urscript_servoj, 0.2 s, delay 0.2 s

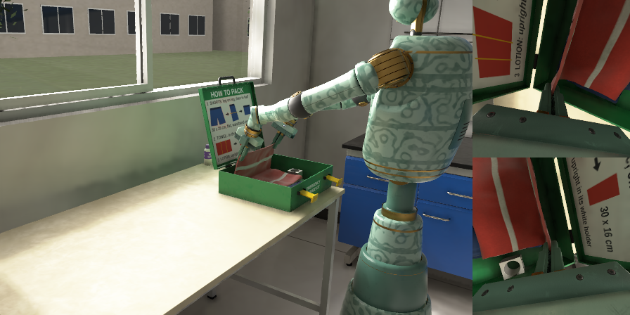R joints 58 15 -60 44 78 -60 -58, 638 -154 168, 38 28 -88, 92 0 39, 3. L joints 63 5 -73 37 66 -65 -35, 641 114 167, 40 -2 -91, -91 -1 -40, 3. Torso joints 522. Base. Camera -403 1665 684, 55 -79 -27, -82 -57 3
servoj([1.0040, 0.2695, -1.0493, 0.7611, 1.3697, -1.0559, -1.0042]) # right
rq_move(248) # right
servoj([1.0967, 0.0889, -1.2692, 0.6521, 1.1452, -1.1314, -0.6131]) # left
rq_move(248) # left
set_torso([0.522])
set_base([0.000, 0.000, 0.0000])

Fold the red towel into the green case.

servoj([0.9356, 0.3428, -1.0681, 0.9277, 1.3470, -1.0978, -0.8840]) # right
rq_move(255) # right
servoj([1.0345, 0.1773, -1.2791, 0.8499, 1.1312, -1.2093, -0.4888]) # left
rq_move(255) # left
set_base([0.000, 0.000, 0.0001])
